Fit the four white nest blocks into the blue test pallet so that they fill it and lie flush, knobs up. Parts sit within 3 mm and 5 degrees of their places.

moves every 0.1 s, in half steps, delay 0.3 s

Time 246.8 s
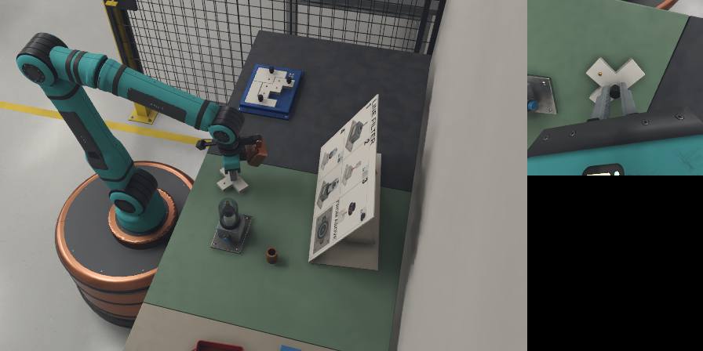C553 R462855516500600500487500599017

R498484502
R498466502
R498440502
R499422504500502500500
R510404519500510500500
R519398543500520500500
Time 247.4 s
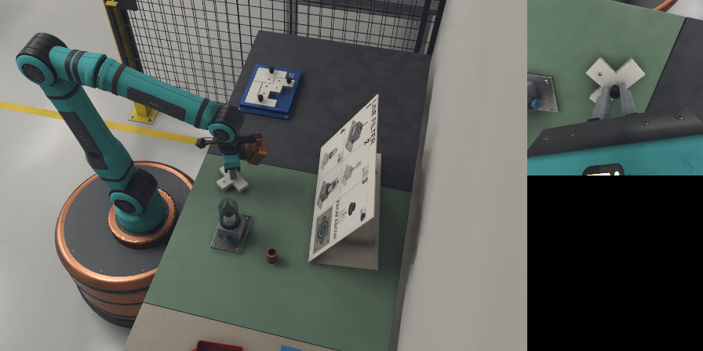C553 R462852516500600500487500599017

R536406577500532500500
R548424606500538500500
R560448628502540500500
R563464639502540500500
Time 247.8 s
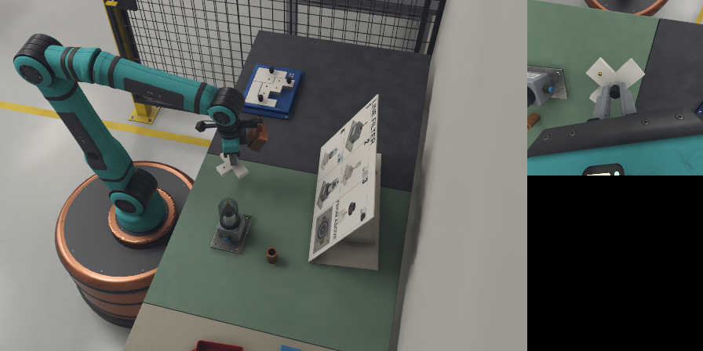C553 R465835521500600499497501600017

R566478641502540500500
R564486642502540500500
R565492644502542500500
R565496644502542499500
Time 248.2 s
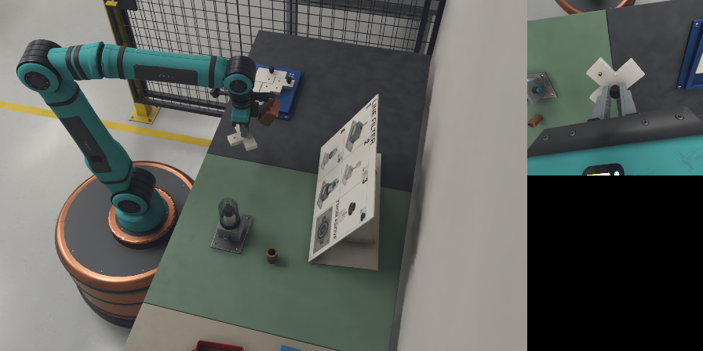C553 R474828540500600499517501599017

R566502645502542499500
R565508642502540499500
R566518641502540499500
R563528639502540499500
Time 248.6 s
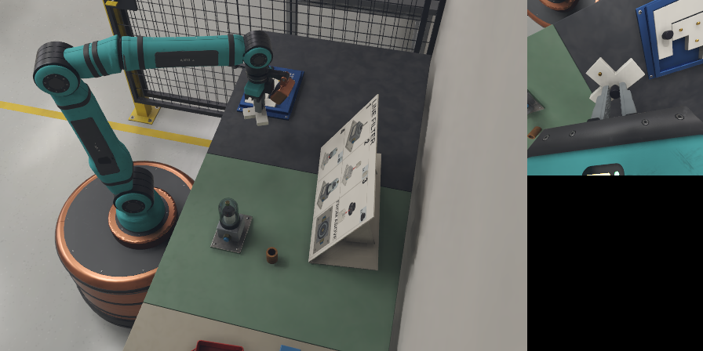C553 R486827567500600499542501591017

R558544629502540499500
R552558613502536499500
R536572581503526500500
R522576550503516500500
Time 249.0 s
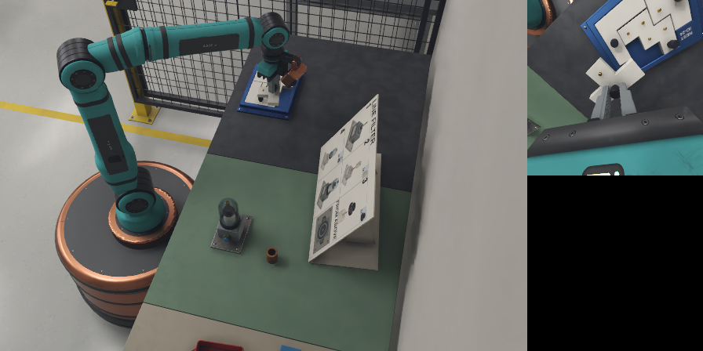C553 R496830587500600499560501580017

R509570521
R501556507
R500534500
hold
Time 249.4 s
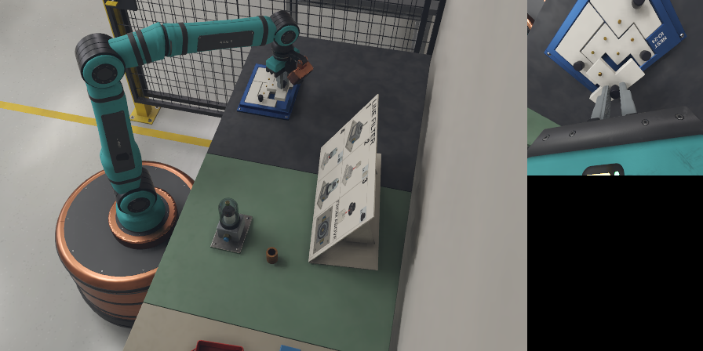C553 R502842600499600500571500571017

R499502499
hold
hold
hold
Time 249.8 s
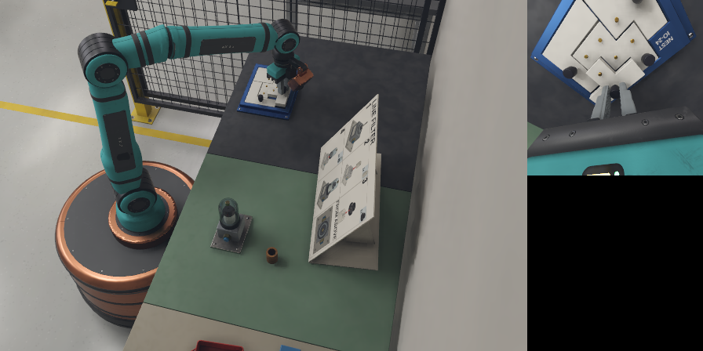C553 R503848601500600500571500570017

hold
hold
hold
hold
hold
R497496497
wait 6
R497500497499500499500
R497504497
R497508497
R499510499
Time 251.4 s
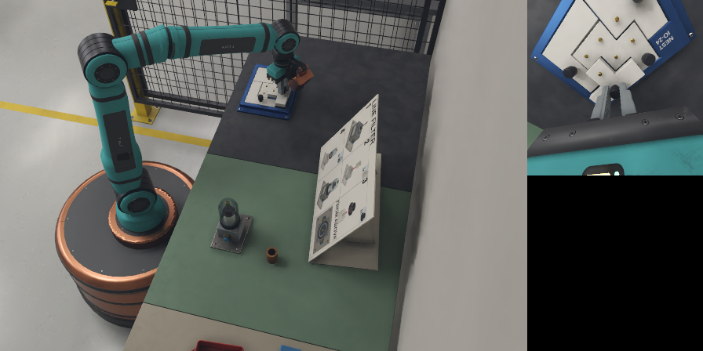C553 R503848601500600500571500570017

R499510499
R499510499
R497510500
R497510500
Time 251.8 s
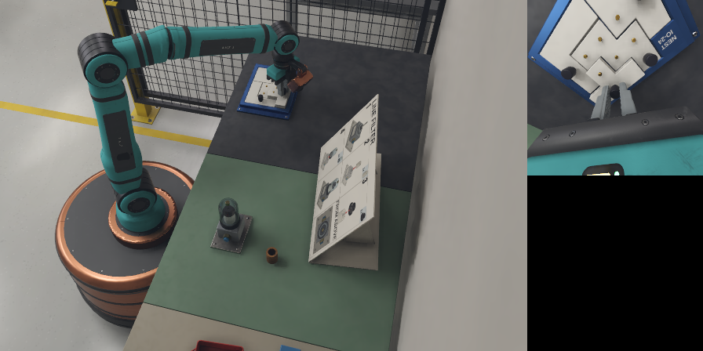C553 R503850601500600500571500570017

R497510500
R499506499
hold
hold
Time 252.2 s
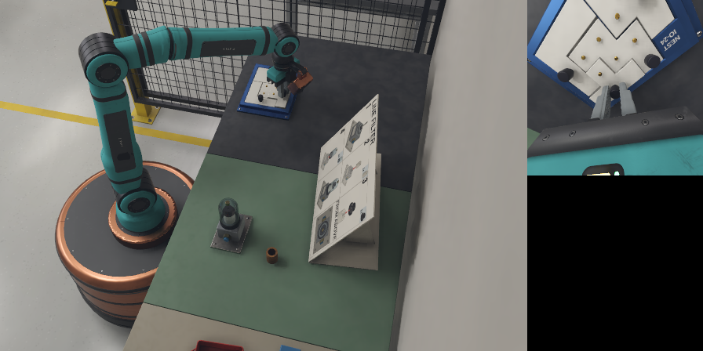C553 R503852601500600500571500570017

hold
R497498497500500500515
hold
hold
R497498500
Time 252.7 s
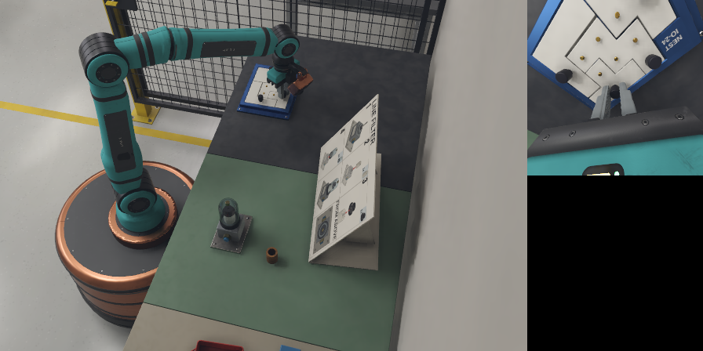C553 R503853601500600500571500570017

hold
hold
R499486499
R499472499501500499528
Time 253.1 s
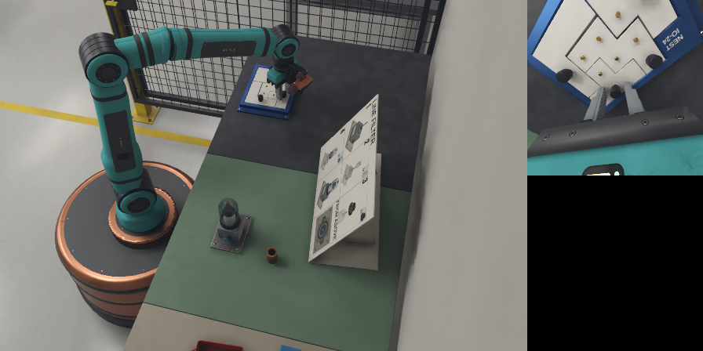C553 R503853601500600500571500570032

R499450499
R496434499
R496416499
R497404500
R499404499
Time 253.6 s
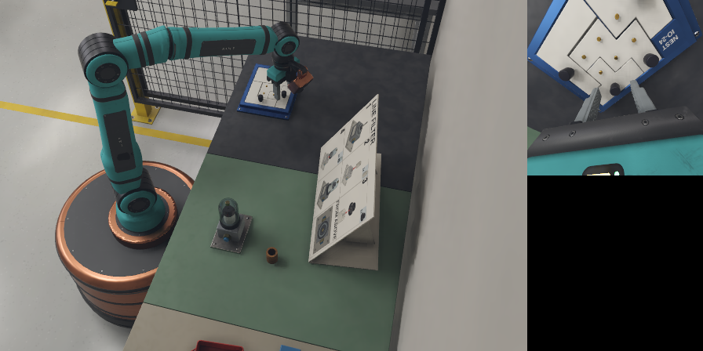C553 R503849601501600500571499570060

R499414499
R499432499
R497450500
R497470500
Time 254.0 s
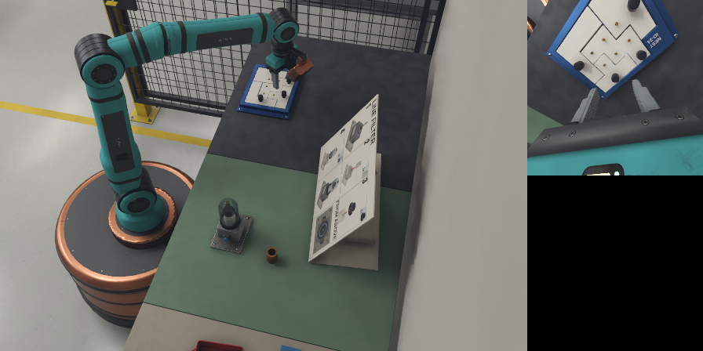C553 R503834601501600500571499570060

hold
R497494497
hold
hold
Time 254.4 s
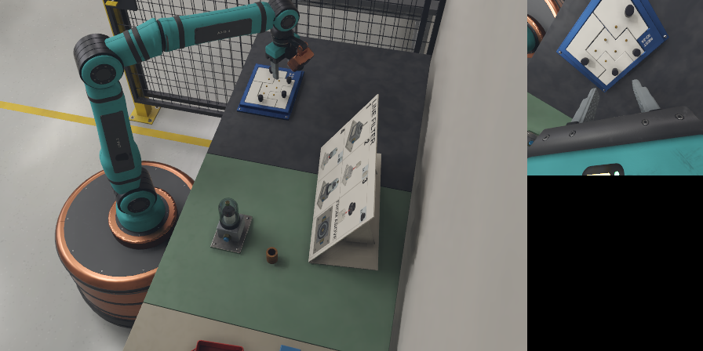C553 R503826601501600500571499570060

hold
hold
hold
hold
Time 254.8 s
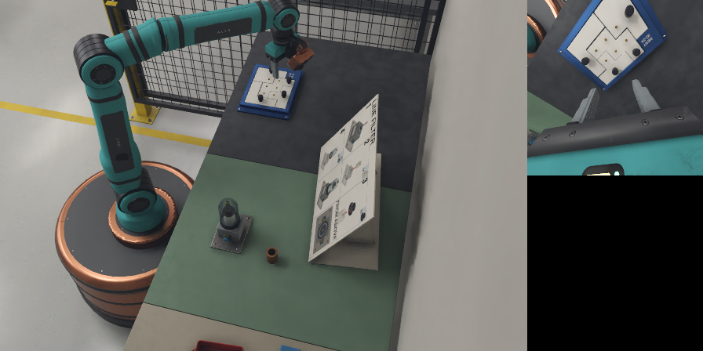C553 R503826600501600500571499570060

hold
hold
hold
hold
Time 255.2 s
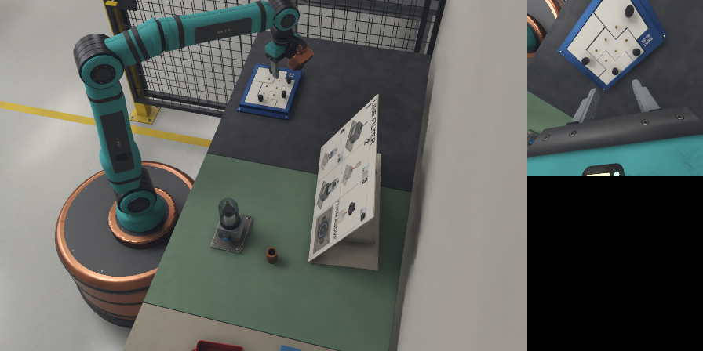C553 R503826600501600500571499570060

hold
hold
hold
hold
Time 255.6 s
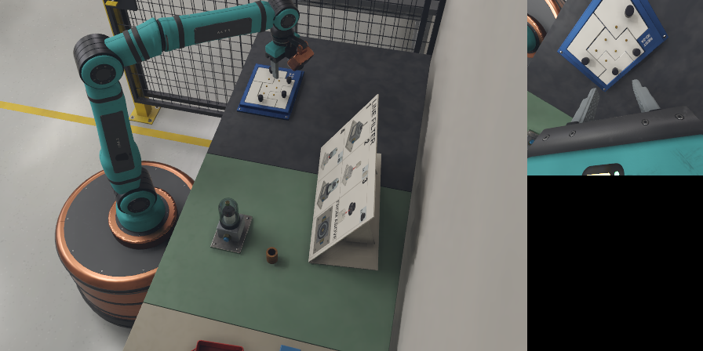C553 R502826601501600500571499570060

done
